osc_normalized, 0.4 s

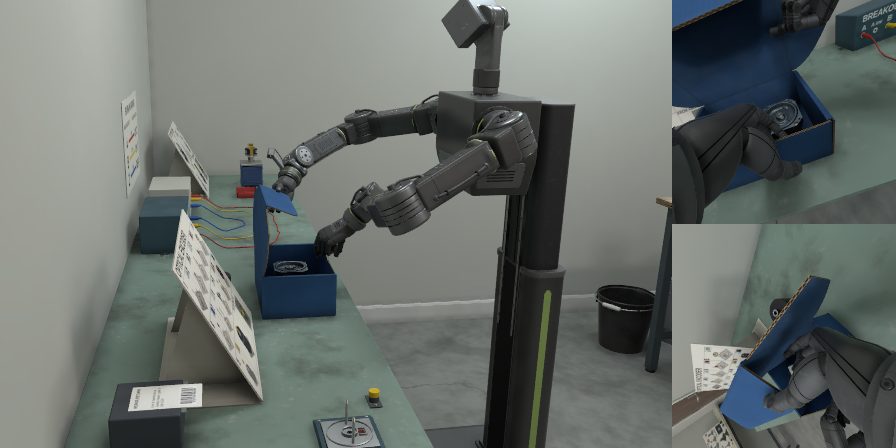R 574 -103 231, 22 98 4, 43 -6 -90, 38, tips 10 5 104, 12 76 105, 5 37 62, -8 34 56, -18 33 50. L 433 -58 96, 5 -37 -93, -99 -13 0, 22, tips 13 -15 105, 13 -63 105, 6 -37 62, -8 -34 56, -18 -33 50. Base. Camera 735 1652 655, -18 -95 -26, -98 18 2

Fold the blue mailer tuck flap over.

[0.012, -0.193, 0.163, -0.020, 0.137, 0.027, 0.18, 0.011, -0.005, 0.002, 0.000, 0.000, 0.000, 0.000, 0.000, 0.000, 0.000, 0.000, 0.000, 0.000, 0.000, 0.000, 0.033, 0.050, 0.182, -0.019, -0.008, 0.014, 0.45, 0.000, 0.000, 0.000, 0.000, 0.000, 0.000, 0.000, 0.000, 0.000, 0.000, 0.000, 0.000, 0.000, 0.000, 0.000, 0.000, 0.000, 0.000]
